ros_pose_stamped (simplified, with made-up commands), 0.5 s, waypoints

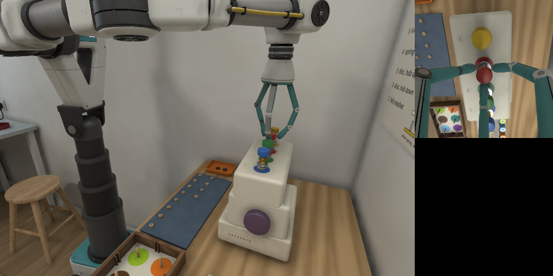R 666 -61 282, 0 0 -100, 70 -72 0, 33, tips 0 -23 200, 20 12 199, -19 11 199. Base. Camera 615 -671 500, -20 91 -36, 98 22 1
pose: {position: {x: 0.6661, y: -0.0615, z: 0.2823}, orientation: {x: -0.926, y: -0.377, z: -0.002, w: 0.001}}
gripper: {position: 0.0326}
thumb: {thumb_x: 0.0000, thumb_y: -0.0228, thumb_z: 0.1997}
index: {index_x: 0.0199, index_y: 0.0117, index_z: 0.1993}
middle: {middle_x: -0.0192, middle_y: 0.0109, middle_z: 0.1992}
base: {forward: 0.0000, left: 0.0000, turn_left: 0.000}

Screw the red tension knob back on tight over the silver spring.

pose: {position: {x: 0.6659, y: -0.0614, z: 0.2819}, orientation: {x: -0.649, y: -0.761, z: -0.001, w: 0.003}}
gripper: {position: 0.0203}
thumb: {thumb_x: 0.0000, thumb_y: -0.0149, thumb_z: 0.1997}
index: {index_x: 0.0142, index_y: 0.0088, index_z: 0.1993}
middle: {middle_x: -0.0135, middle_y: 0.0079, middle_z: 0.1991}
